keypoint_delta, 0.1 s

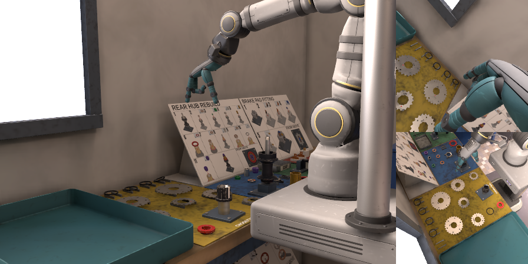R 7 54 1072, 0 100 0, -77 0 64, 61, tips 13 -10 103, 13 89 104, 5 37 67. Camera 1147, 0 13 99, 100 1 0

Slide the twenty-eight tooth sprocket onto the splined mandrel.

R500501500497499503504499497t500500500i500500500m500500496
